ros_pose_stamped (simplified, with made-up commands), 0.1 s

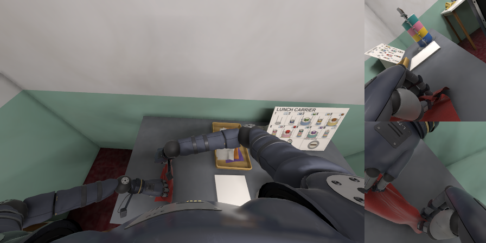R 348 42 92, 9 -29 -95, 19 94 -27, 0, tips 14 39 125, 20 53 126, 4 50 126, -12 47 122, -27 49 110. L 199 71 44, -8 -37 -92, 18 91 -38, 0, tips 16 -40 123, 22 -55 125, 4 -49 126, -13 -47 122, -27 -49 109. Base. Head -9 54. Camera 122 -11 785, 58 -9 -81, -15 -99 0
right_pose: {position: {x: 0.3481, y: 0.0424, z: 0.0922}, orientation: {x: 0.088, y: 0.984, z: -0.145, w: 0.057}}
right_gripper: {position: 0.0000}
right_thumb: {thumb_x: 0.0143, thumb_y: 0.0386, thumb_z: 0.1250}
right_index: {index_x: 0.0200, index_y: 0.0527, index_z: 0.1261}
right_middle: {middle_x: 0.0043, middle_y: 0.0503, middle_z: 0.1256}
right_ring: {ring_x: -0.0125, ring_y: 0.0469, ring_z: 0.1220}
right_little: {little_x: -0.0273, little_y: 0.0492, little_z: 0.1096}
left_pose: {position: {x: 0.1990, y: 0.0710, z: 0.0440}, orientation: {x: -0.098, y: -0.976, z: 0.194, w: 0.019}}
left_gripper: {position: 0.0000}
left_thumb: {thumb_x: 0.0164, thumb_y: -0.0402, thumb_z: 0.1229}
left_index: {index_x: 0.0216, index_y: -0.0549, index_z: 0.1247}
left_middle: {middle_x: 0.0042, middle_y: -0.0493, middle_z: 0.1259}
left_ring: {ring_x: -0.0128, ring_y: -0.0469, ring_z: 0.1219}
left_little: {little_x: -0.0272, little_y: -0.0493, little_z: 0.1092}
base: {forward: 0.0000, left: 0.0000, turn_left: 0.000}
head: {pan: -0.150, tilt: 0.950}

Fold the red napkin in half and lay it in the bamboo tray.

right_pose: {position: {x: 0.3483, y: 0.0427, z: 0.0920}, orientation: {x: 0.094, y: 0.984, z: -0.137, w: 0.061}}
right_thumb: {thumb_x: 0.0169, thumb_y: 0.0583, thumb_z: 0.1179}
right_index: {index_x: 0.0196, index_y: 0.0410, index_z: 0.1216}
right_middle: {middle_x: 0.0047, middle_y: 0.0444, middle_z: 0.1230}
right_ring: {ring_x: -0.0125, ring_y: 0.0468, ring_z: 0.1220}
right_little: {little_x: -0.0272, little_y: 0.0492, little_z: 0.1096}
left_pose: {position: {x: 0.1994, y: 0.0735, z: 0.0428}, orientation: {x: -0.102, y: -0.978, z: 0.181, w: 0.020}}
left_thumb: {thumb_x: 0.0170, thumb_y: -0.0531, thumb_z: 0.1178}
left_index: {index_x: 0.0208, index_y: -0.0472, index_z: 0.1217}
left_middle: {middle_x: 0.0042, middle_y: -0.0439, middle_z: 0.1233}
left_ring: {ring_x: -0.0127, ring_y: -0.0475, ring_z: 0.1219}
left_little: {little_x: -0.0270, little_y: -0.0493, little_z: 0.1092}
head: {pan: -0.150, tilt: 0.947}
